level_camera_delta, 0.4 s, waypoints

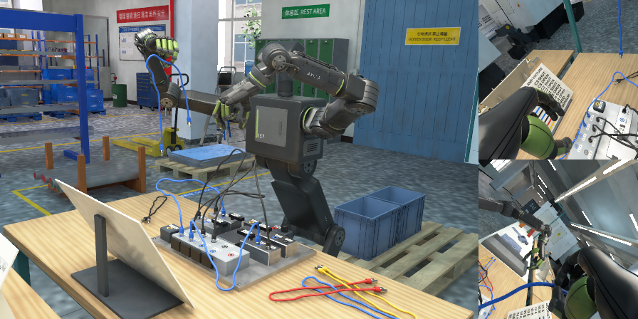R -230 27 1521, 25 76 -60, 57 -62 -54, 0, tips 17 34 107, 20 50 108, 7 45 63, -10 43 56, -22 42 51. L -14 184 1228, -3 97 23, 100 0 10, 35, tips 15 -22 125, 23 -72 126, 7 -72 125, -10 -41 66, -22 -39 59. Base. Camera 612, 1 23 97, 100 -3 0

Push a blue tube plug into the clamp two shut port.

R547515507502464503500t501507496i501492495m500500500r500500500l500500500 L432506614501497501501t500500500i501501500m500500500l500500500 B500500500
